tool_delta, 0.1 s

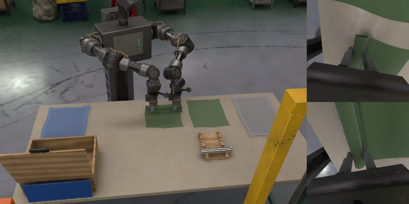R 11 1215 1447, -2 98 20, 10 20 -98, 31. L 154 1216 1462, -2 98 19, 10 19 -98, 31. Base. Camera 1259, 1 63 78, 100 -1 0

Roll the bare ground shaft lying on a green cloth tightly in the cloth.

R499487495511500500490 L499487494511500500490 B500500500
